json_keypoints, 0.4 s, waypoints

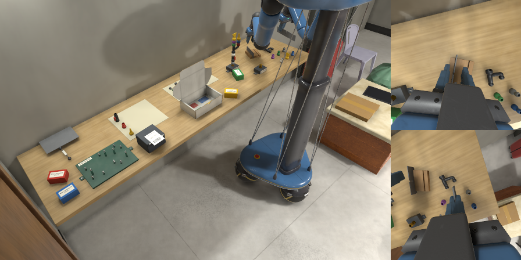R 484 -274 1075, 25 1 -97, 0 -100 -1, 2. L 584 -77 995, 34 -7 -94, -20 -98 0, 30. Base. Camera -1011 1225 2049, 64 -32 -70, -48 -88 -4
{"right": {"points": [453.1, -274.3, 1191.2, 483.5, -262.6, 1075.2, 483.5, -284.6, 1075.0]}, "left": {"points": [543.5, -68.8, 1107.3, 579.1, -101.1, 994.6, 589.2, -52.3, 994.8]}, "base": [0.0, 0.0, 0.000]}

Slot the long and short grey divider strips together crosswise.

{"right": {"points": [453.1, -274.3, 1191.1, 483.5, -263.4, 1075.0, 483.5, -283.9, 1074.9]}, "left": {"points": [565.0, -72.8, 1041.9, 599.2, -105.2, 928.8, 609.3, -56.4, 928.8]}, "base": [0.0, 0.1, 0.000]}
